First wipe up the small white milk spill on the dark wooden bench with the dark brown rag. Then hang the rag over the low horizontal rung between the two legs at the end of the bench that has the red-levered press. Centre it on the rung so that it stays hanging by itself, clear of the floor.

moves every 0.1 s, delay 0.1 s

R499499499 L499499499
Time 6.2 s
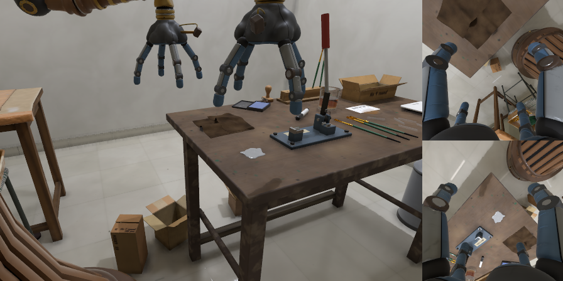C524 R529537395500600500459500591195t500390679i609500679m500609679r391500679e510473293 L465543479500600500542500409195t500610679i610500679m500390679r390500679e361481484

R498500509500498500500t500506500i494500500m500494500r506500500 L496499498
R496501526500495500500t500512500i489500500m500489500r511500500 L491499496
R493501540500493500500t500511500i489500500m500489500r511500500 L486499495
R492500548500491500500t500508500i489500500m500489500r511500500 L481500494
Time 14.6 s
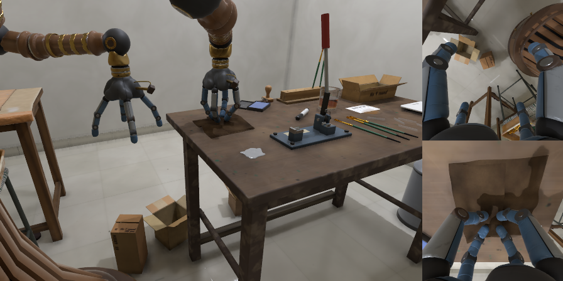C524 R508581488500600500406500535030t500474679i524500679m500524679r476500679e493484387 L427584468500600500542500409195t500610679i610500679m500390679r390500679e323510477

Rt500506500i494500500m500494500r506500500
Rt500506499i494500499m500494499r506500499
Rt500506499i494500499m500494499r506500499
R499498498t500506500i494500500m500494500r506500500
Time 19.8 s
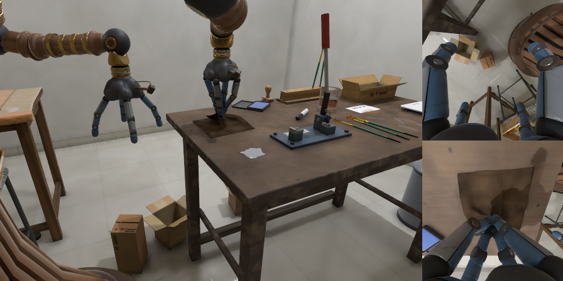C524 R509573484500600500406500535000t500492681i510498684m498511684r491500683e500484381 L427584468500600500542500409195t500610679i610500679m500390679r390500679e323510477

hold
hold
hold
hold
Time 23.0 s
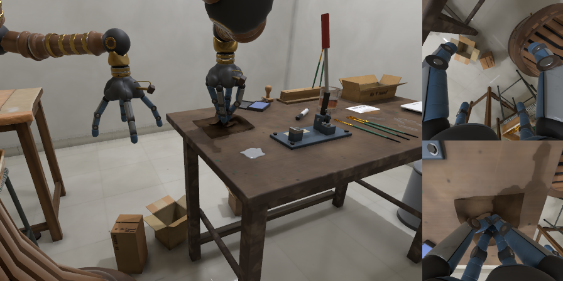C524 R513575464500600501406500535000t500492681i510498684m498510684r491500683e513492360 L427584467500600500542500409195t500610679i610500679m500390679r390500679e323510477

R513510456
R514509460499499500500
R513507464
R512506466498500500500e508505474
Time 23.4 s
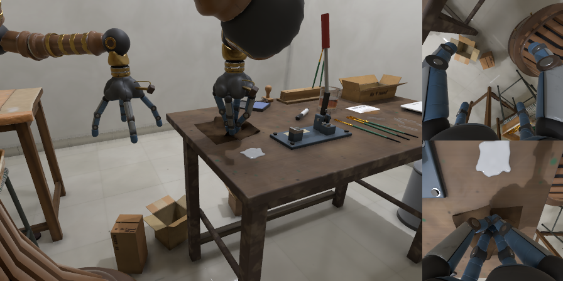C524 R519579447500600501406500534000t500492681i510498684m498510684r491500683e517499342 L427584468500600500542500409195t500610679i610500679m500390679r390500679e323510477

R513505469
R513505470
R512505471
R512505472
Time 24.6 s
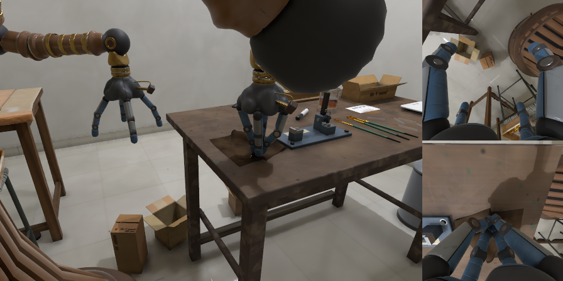C524 R535580412500600499406500535000t500492681i510498684m498510684r491500683e522502309 L427584468500600500542500409195t500610679i610500679m500390679r390500679e323510477

R512502472
R512499473
R511490477
R509479481
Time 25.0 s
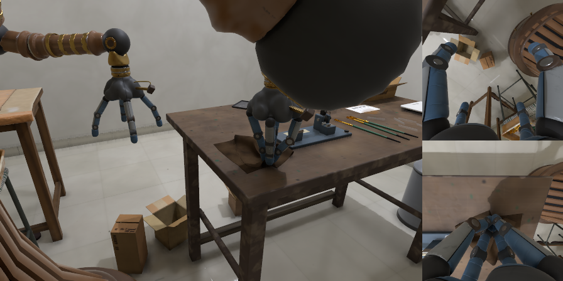C524 R540578401500600499406500535000t500492681i510498684m498510684r491500683e522502299 L427584467500600500542500409195t500610679i610500679m500390679r390500679e323510477

R505468486499499500500
R501461492e511483494
R493457500503499498500e508486493
R482456507508499496500e503493490
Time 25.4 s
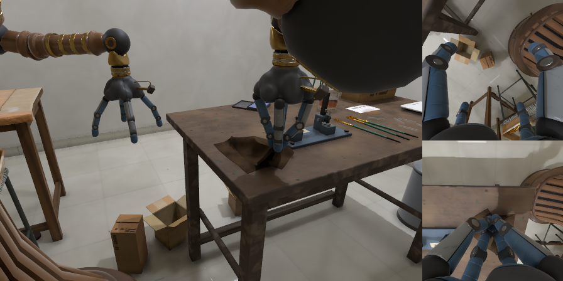C524 R540562398501600501406501533000t500492681i510498684m498510684r491500683e525496294 L427584468500600500542500409195t500610679i610500679m500390679r390500679e323510477

R472459512510498494500
R464464517511498494500
R460469520511498495500
R458473521510498495500
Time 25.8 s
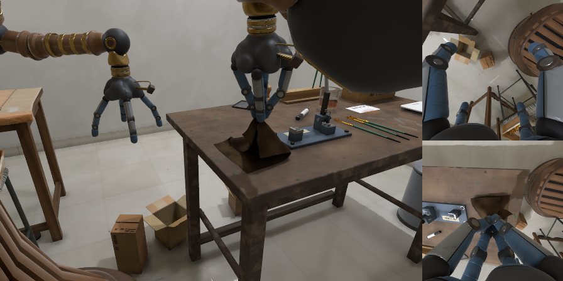C524 R526546405510598517405505531000t500492681i511498684m498510684r491500683e524497291 L427584467500600500542500409195t500610679i610500679m500390679r390500679e323510477

R456476522510498495500
R454479523510498495500
R454481522510498495500
R454482522509499495500
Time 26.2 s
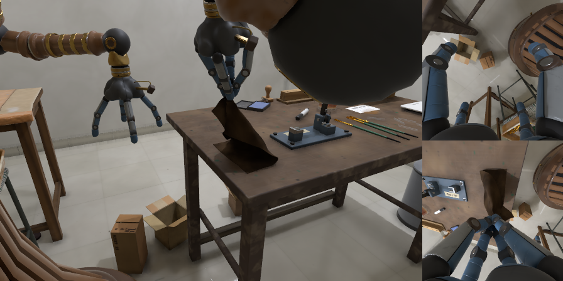C524 R507536416518593531405508530000t500491681i511498684m498510684r491500683e522501299 L427584468500600500542500409195t500610679i610500679m500390679r390500679e323510477

R453484523509499495500
R452486523509498495500
R453486523509498495500
R454487522509498495500
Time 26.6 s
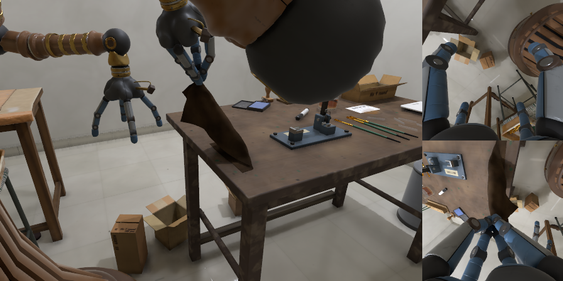C524 R487529427524587543405512529000t500491681i511498684m499510684r491500683e520504313 L427584468500600500542500409195t500610679i610500679m500390679r390500679e323510477

R457489521508499496500
R461490518507499496500
R467492515506499496500
R474494512505499497500
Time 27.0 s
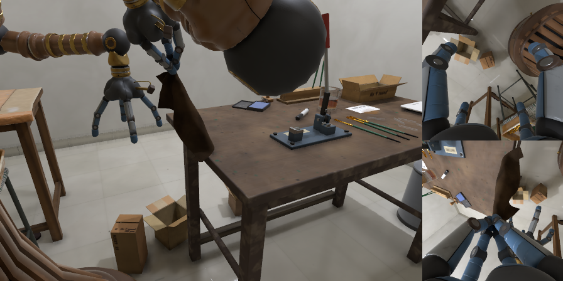C524 R470525436529581552406515529000t500491681i511498684m499510684r491500683e516506329 L427584468500600500542500409195t500610679i610500679m500390679r390500679e323510477

R485497507
R495499501
hold
hold
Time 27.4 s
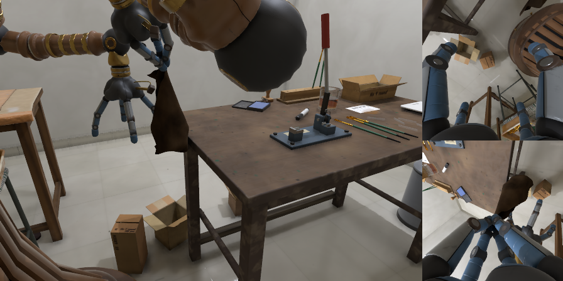C524 R466524438529579554406516529000t500491681i511498684m499510684r491500683e514507333 L427584467500600500542500409195t500610679i610500679m500390679r390500679e324510477

hold
hold
hold
hold
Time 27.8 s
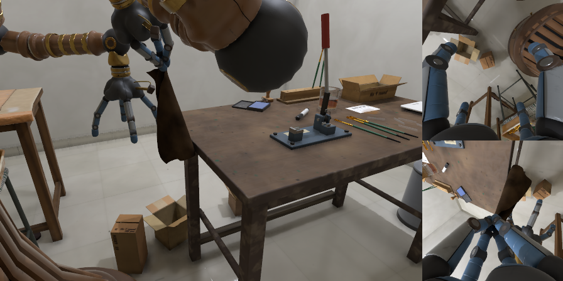C524 R466524438529579554406515529000t500492681i511498684m499510684r491500683e514507333 L427584468500600500542500409195t500610679i610500679m500390679r390500679e323510477

hold
hold
hold
hold
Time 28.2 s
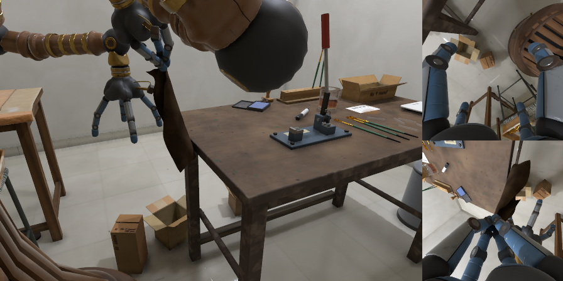C524 R466524438529579554405515529000t500492681i511498684m499510684r491500683e515507333 L427584468500600500542500409195t500610679i610500679m500390679r390500679e323510477

hold
hold
hold
hold
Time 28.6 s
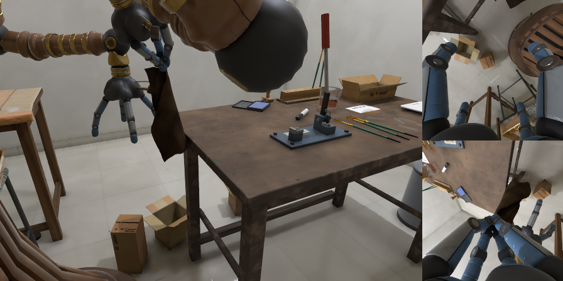C524 R466524438529579554405515529000t500492681i511498684m499510684r491500683e515507333 L427584468500600500542500409195t500610679i610500679m500390679r390500679e323510477

hold
hold
hold
hold
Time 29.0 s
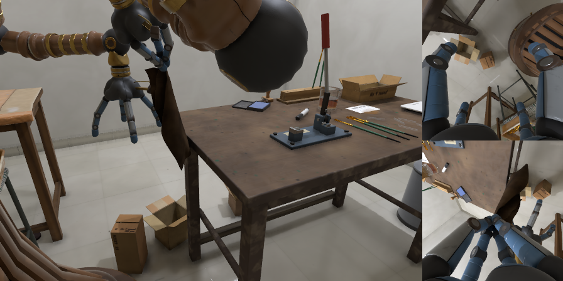C524 R466524438529579554405515529000t500492681i511498684m499510684r491500683e515507333 L427584468500600500542500409195t500610679i610500679m500390679r390500679e323510477

hold
hold
hold
hold
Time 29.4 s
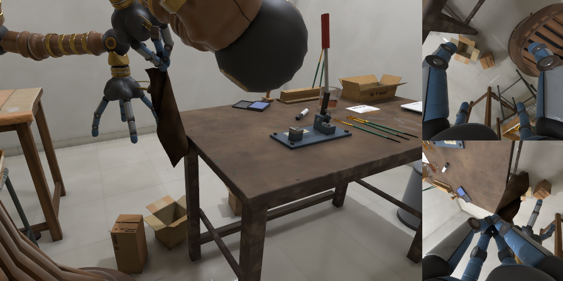C524 R466524438529579554405515529000t500492681i511498684m499510684r491500683e515507333 L427584468500600500542500409195t500610679i610500679m500390679r390500679e323510477

hold
hold
hold
hold
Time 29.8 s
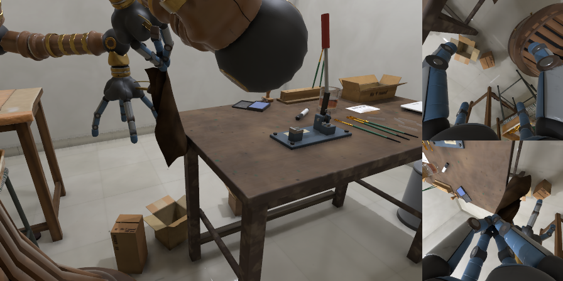C524 R466524438529579554405515529000t500492680i511498684m499510684r491500683e515507333 L427584468500600500542500409195t500610679i610500679m500390679r390500679e323510477

hold
hold
hold
hold
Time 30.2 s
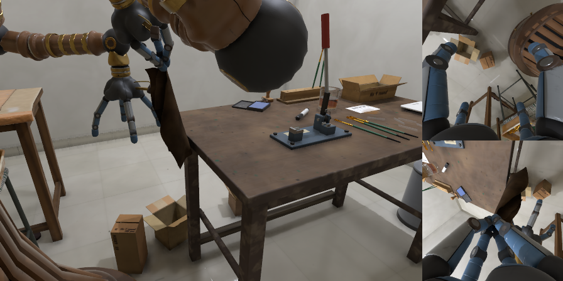C524 R466524438529579554405515529000t500492680i511498684m499510684r491500683e515507333 L427584468500600500542500409195t500610679i610500679m500390679r390500679e323510477

hold
hold
hold
hold
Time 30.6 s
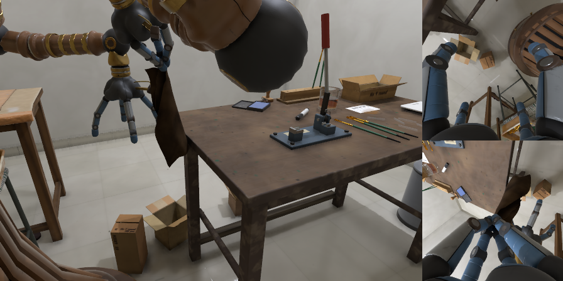C524 R466524438529579554405515529000t500492680i511498684m499510684r491500683e515507333 L427584468500600500542500409195t500610679i610500679m500390679r390500679e323510477

hold
hold
hold
hold
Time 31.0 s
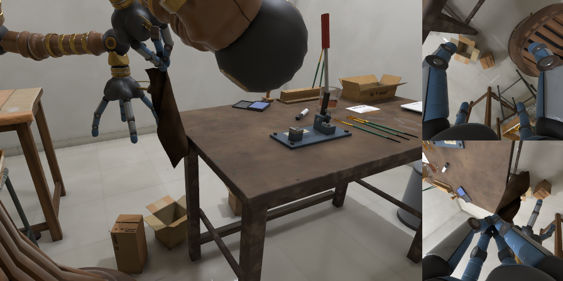C524 R466524438529579554405515529000t500492680i511498684m498510684r491500683e515507333 L427584468500600500542500409195t500610679i610500679m500390679r390500679e323510477

hold
hold
hold
hold
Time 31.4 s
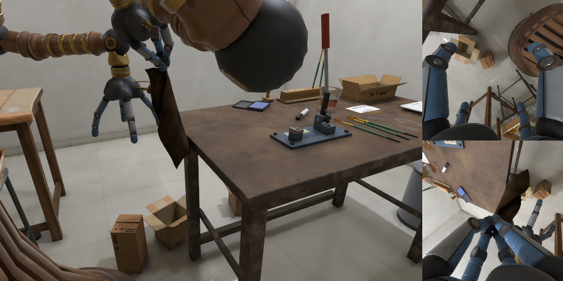C524 R466524438529579554405515529000t500492680i511498684m498510684r491500683e515507333 L427584468500600500542500409195t500610679i610500679m500390679r390500679e323510477

hold
hold
hold
hold
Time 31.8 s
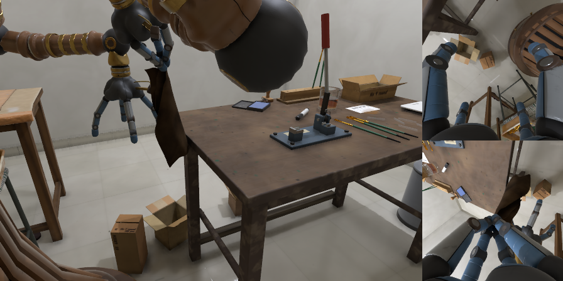C524 R466524438529579554405515529000t500492680i511498684m498510684r491500683e515507333 L427584468500600500542500409195t500610679i610500679m500390679r390500679e323510477

hold
hold
hold
hold
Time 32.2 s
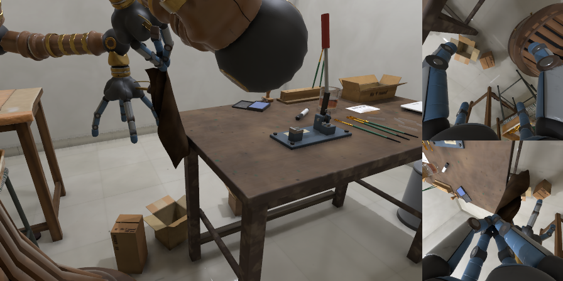C524 R466524438529579554405515529000t500492680i511498684m498510684r491500683e515507333 L427584468500600500542500409195t500610679i610500679m500390679r390500679e323510477

hold
hold
hold
hold
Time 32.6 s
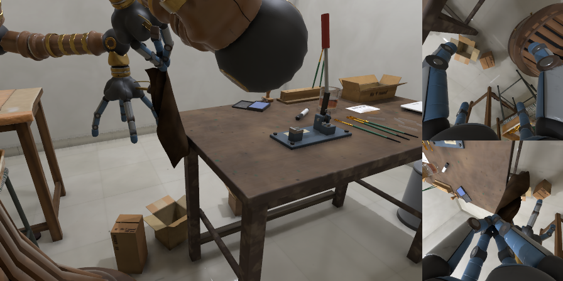C524 R466524438529579554405515529000t500492680i511498684m498510684r491500683e515507333 L427584468500600500542500409195t500610679i610500679m500390679r390500679e323510477

hold
hold
hold
hold
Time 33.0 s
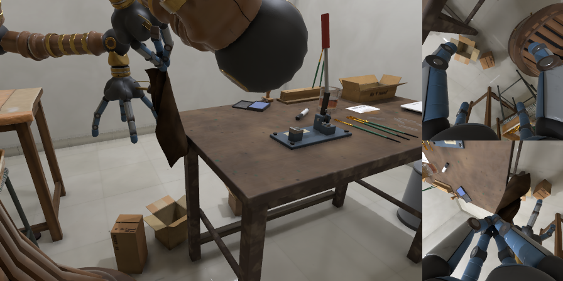C524 R466524438529579554405515529000t500492680i511498684m498510684r491500683e514507333 L427584468500600500542500409195t500610679i610500679m500390679r390500679e323510477

hold
hold
hold
hold
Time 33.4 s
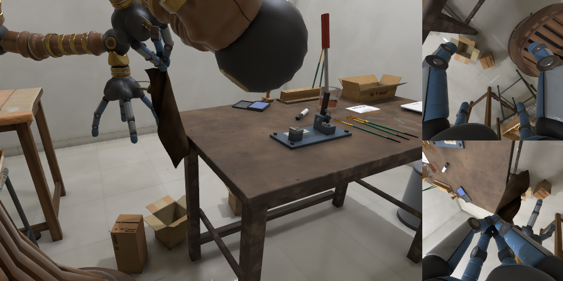C524 R466524438529579554405515529000t500492680i511498684m498510684r491500683e514507333 L427584468500600500542500409195t500610679i610500679m500390679r390500679e323510477

hold
hold
hold
hold
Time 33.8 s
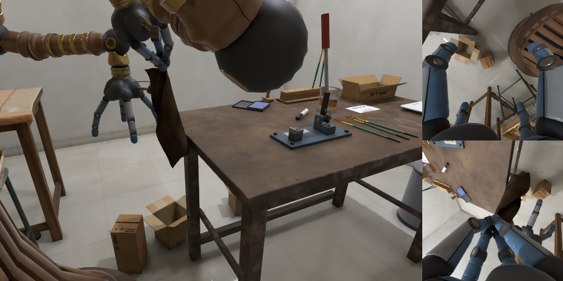C524 R466524438529579554405515529000t500492680i511498684m498510684r491500683e515507333 L427584468500600500542500409195t500610679i610500679m500390679r390500679e323510477

hold
hold
R500501499 L500501499
R500505499e501504500 L500505499e501506501
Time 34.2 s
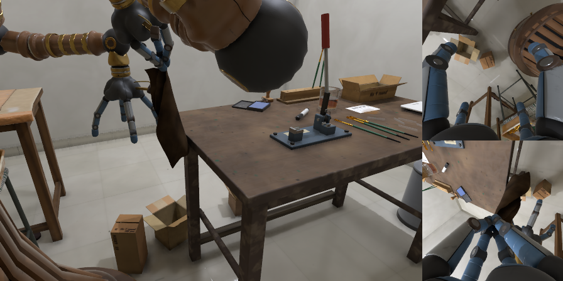C524 R466525438529579554405515529000t500492680i511498684m498510684r491500683e514507332 L427585468500600500542500409195t500610679i610500679m500390679r390500679e324510477

R499511498e501511501 L500511499e501513501
R499516498e501517501 L499516499e500519501
R499520499e500521500 L499520499e500521500
R500524499e499522498 L500524499e501522499
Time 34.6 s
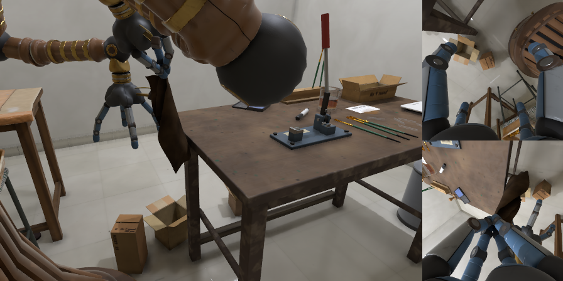C524 R466532438529579554405515529000t500492680i511498684m498510684r491500683e515514332 L427592468500600500542500409195t500610679i610500679m500390679r390500679e323517477

R500523499e500521497 L500524499e501522499
R500520499e500520499 L500521498e501521500
R499519498e500520500 L500519498e500520500
R499520498e500520500 L499519499e500520500
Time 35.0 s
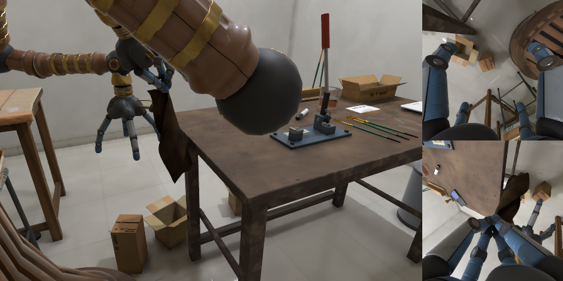C524 R466542438529579554405515529000t500492680i511498684m498510684r491500683e515523332 L427602467500600500542500409195t500610679i610500679m500390679r390500679e324526476

R499520499e500520500 L499520499e500521500
R500519499e500520500 L500519499e501521500
R500519499e500520500 L500519499e501520500
R499518499e500519500 L500518499e501520501
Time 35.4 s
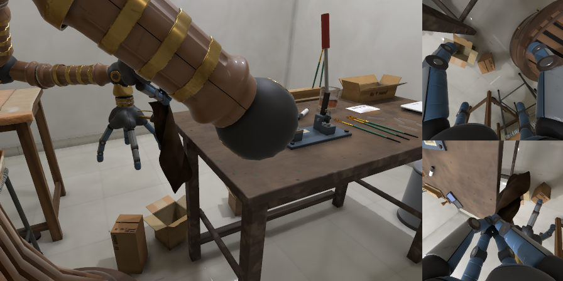C524 R466551438529579554405515529000t500492680i511498684m498510684r491500683e515532332 L427611467500600500542500409195t500610679i610500679m500390679r390500679e324535476

R499517499e501519501 L499517499e501519501
R499518498e501519500 L499518499e500520501
R500521498e500521499 L500520499e501521500
R500520499e500521499 L500520499e501521500
